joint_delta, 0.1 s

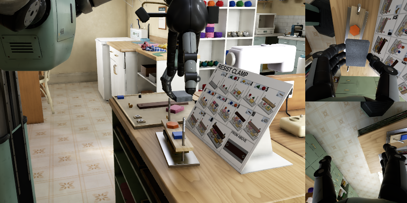R joints 150 56 -139 113 -83 29 46, 456 -372 343, 0 0 -100, 0 100 0, 126, tips 0 -75 145, 23 74 147, 0 74 147, -23 74 147. L joints 112 11 -113 101 -69 17 12, 494 19 207, 0 1 -100, 97 24 0, 51, tips 0 36 145, 23 -33 147, 0 -33 147, -23 -33 147. Torso joints 814. Base. Camera 379 -945 461, 2 96 -28, 100 -2 0

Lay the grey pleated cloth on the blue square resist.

R499499501499501501501500t500500500i500500500m500500500r500500500 L469432495453516485468485t500488498i500506499m500507499r500506499 B500500500
